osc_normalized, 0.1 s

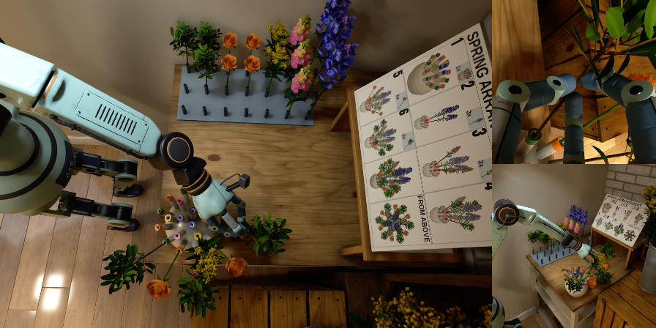R 609 -234 210, 60 -53 -60, -50 -83 24, 9, tips 0 -7 144, 11 9 147, -15 8 146. Base. Camera 589 -324 955, 4 32 -95, 100 1 4

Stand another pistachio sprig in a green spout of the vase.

[-0.009, 0.003, -0.010, 0.000, 0.000, 0.000, 1.00, 0.000, 0.000, 0.000, 0.000, 0.000, 0.000, 0.000, 0.000, 0.000, 0.000, 0.000, 0.000]
